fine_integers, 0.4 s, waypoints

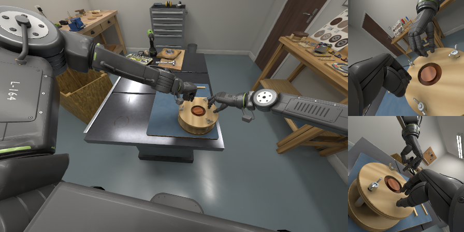R 528 -92 116, 16 37 -92, 37 84 40, 20, tips 12 16 107, 17 48 105, 3 49 105, -11 49 103, -23 51 92. L 542 7 138, 17 -18 -97, -68 69 -25, 0, tips 17 -37 67, 15 -38 104, 5 -37 62, -8 -34 56, -19 -33 50. Base. Camera 128 14 517, 62 12 -78, 18 -98 0
52755,-9181,11606,6114,29320,6171,1953,1163,1631,10702,1737,4827,10529,348,4861,10533,-1074,4925,10255,-2273,5055,9200,54233,654,13805,-11493,28001,-3568,0,1749,-3707,6734,1475,-3828,10396,516,-3653,6238,-820,-3412,5576,-1864,-3260,5002,0,0,0

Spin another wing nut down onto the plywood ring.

54373,-11361,9969,7598,28705,6112,597,1303,3043,10411,1735,4827,10529,351,4870,10486,-1075,4919,10257,-2262,5054,9201,58471,-6205,13007,-10539,28359,-3590,0,1746,-3718,6722,1439,-3946,10469,471,-3640,6197,-816,-3402,5609,-1849,-3261,5031,15,-3,1
